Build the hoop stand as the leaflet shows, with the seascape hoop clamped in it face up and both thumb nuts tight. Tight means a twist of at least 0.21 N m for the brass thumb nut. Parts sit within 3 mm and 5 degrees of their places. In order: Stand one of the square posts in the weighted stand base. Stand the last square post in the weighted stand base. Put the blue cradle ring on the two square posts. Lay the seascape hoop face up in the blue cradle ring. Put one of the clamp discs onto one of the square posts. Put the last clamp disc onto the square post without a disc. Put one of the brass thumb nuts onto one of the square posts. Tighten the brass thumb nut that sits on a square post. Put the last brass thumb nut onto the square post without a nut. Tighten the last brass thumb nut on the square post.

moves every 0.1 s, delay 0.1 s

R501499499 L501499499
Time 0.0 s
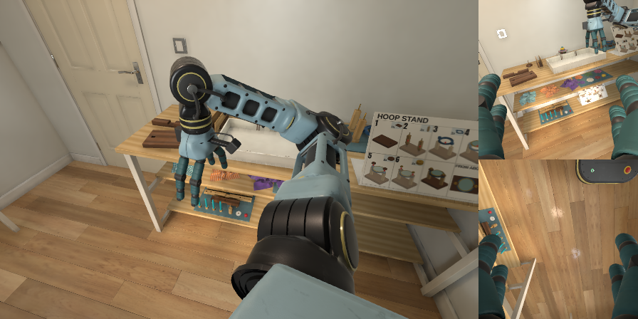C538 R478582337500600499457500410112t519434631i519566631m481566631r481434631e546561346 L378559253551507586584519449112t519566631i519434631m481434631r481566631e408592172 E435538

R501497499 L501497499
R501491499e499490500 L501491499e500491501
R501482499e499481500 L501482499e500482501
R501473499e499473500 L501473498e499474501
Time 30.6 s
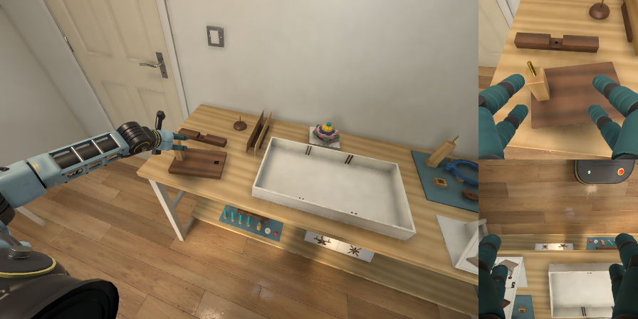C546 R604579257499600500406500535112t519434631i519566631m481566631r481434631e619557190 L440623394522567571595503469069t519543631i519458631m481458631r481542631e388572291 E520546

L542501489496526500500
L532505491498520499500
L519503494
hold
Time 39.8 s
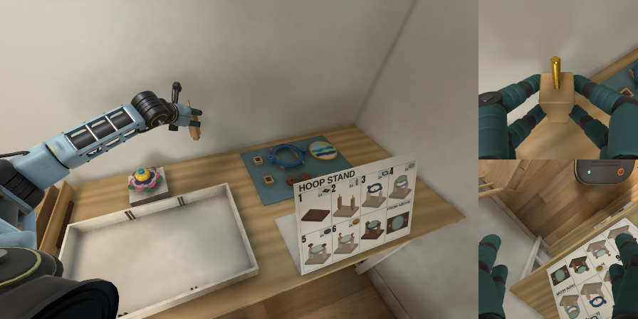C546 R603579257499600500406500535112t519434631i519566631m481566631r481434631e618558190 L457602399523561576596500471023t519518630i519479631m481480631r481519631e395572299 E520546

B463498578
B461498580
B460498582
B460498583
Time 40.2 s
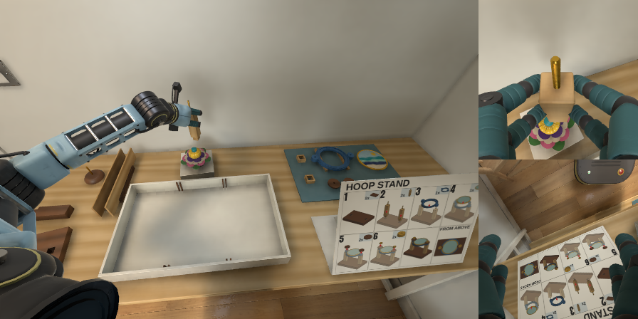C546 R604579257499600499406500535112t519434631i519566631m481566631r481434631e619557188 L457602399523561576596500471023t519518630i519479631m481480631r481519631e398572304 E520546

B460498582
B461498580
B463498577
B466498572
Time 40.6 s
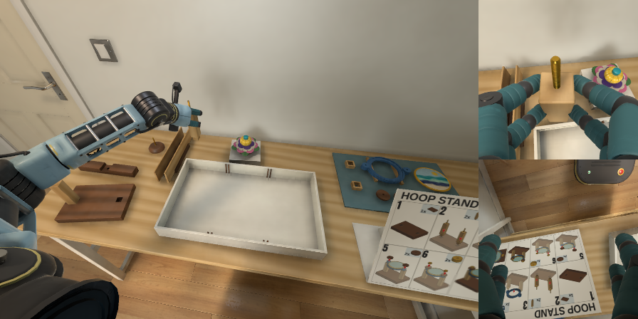C546 R604579257500600500406500535112t519434631i519566631m481566631r481434631e619557188 L457602399523561576596500471023t519518630i519479631m481480631r481519631e398572304 E520546

B468499566
Lt500473486i500544469 B471499560
B474500553
B479500544
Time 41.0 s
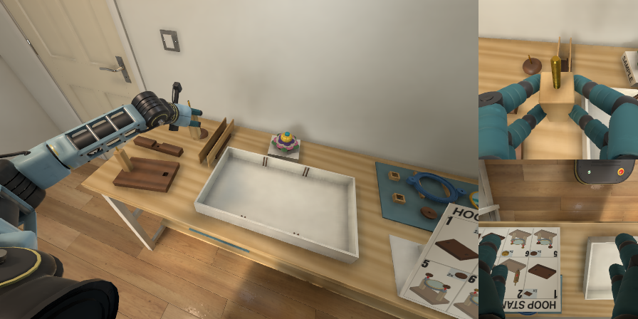C546 R604579257500600500406500535112t519434631i519566631m481566631r481434631e619557189 L457602400523561576596500471023t519518630i519480631m481480631r481519631e397572303 E520546

B483500535
B488499526
B492500516
hold
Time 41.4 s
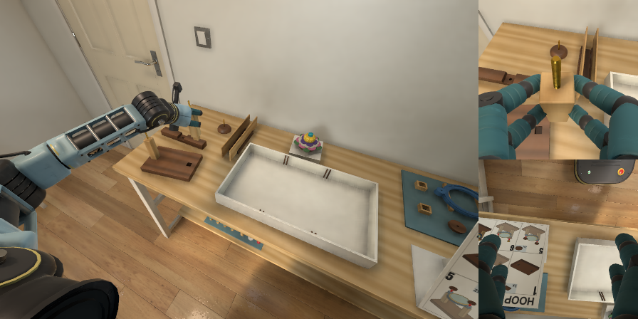C546 R604579257500600500406500535112t519434631i519566631m481566631r481434631e619557190 L457602400523561576596500471023t519519630i519480631m481480631r481519631e396572301 E520546

hold
hold
hold
hold
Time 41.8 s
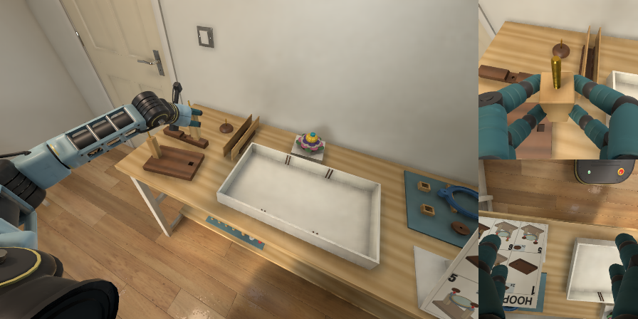C546 R604579257499600499406500535112t519434631i519566631m481566631r481434631e618557190 L457602399523561576596500471023t519519630i519480631m481480631r481519631e395572299 E520546

L499500498
L498510500
L496524504
L493543507
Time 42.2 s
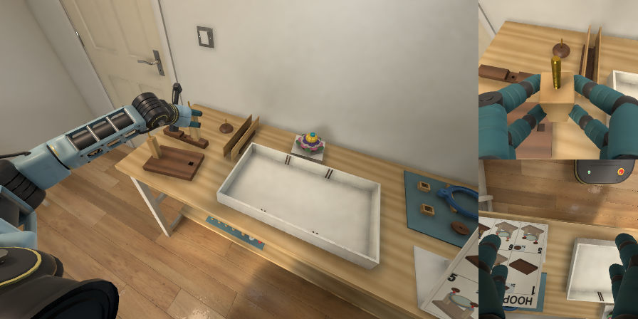C546 R604579257499600500406500535112t519434631i519566631m481566631r481434631e619557190 L457603400523561576596500471023t519519630i519480631m481480631r481519631e395573300 E520546

L491557509
L490562510
L490561509500501500500
L492551507
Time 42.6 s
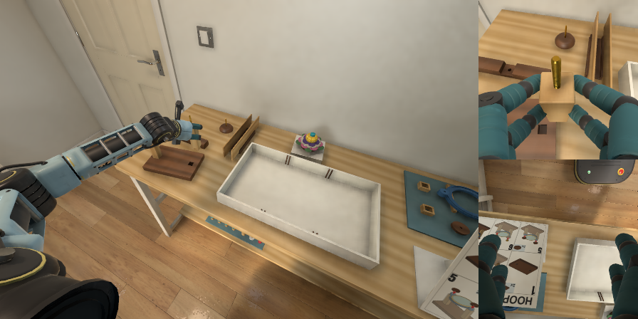C546 R604579257499600500406500535112t519434631i519566631m481566631r481434631e619557190 L454621403523561576596500471023t519519630i519480631m481480631r481519631e397578299 E520546

L494538505
L497522502
L498510500
hold
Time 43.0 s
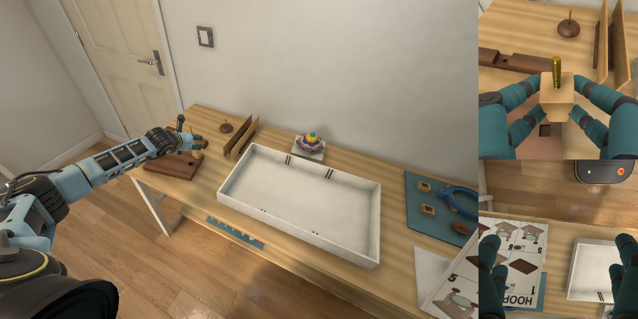C546 R604579257499600500406500535112t519434631i519566631m481566631r481434631e619557190 L452633405524561575595500470023t519519630i519480631m481480631r481519631e400583300 E520546

hold
hold
L491501494500499501500t500473487m500544469
L482504489500498501500
L478508486500497502500
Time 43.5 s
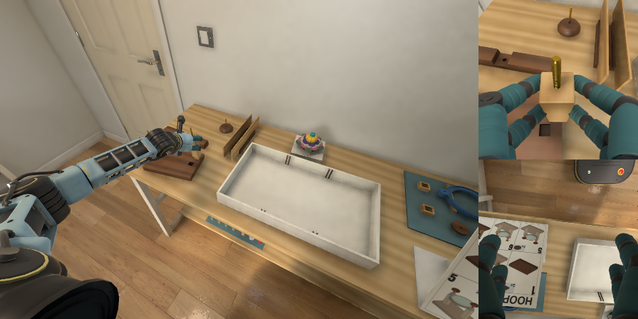C546 R604579257499600500406500535112t519434631i519566631m481566631r481434631e618557190 L452634405523561575596500471023t519519630i519480631m481480631r481519631e400583299 E520546

L480510488
L487508492500498501500
hold
hold
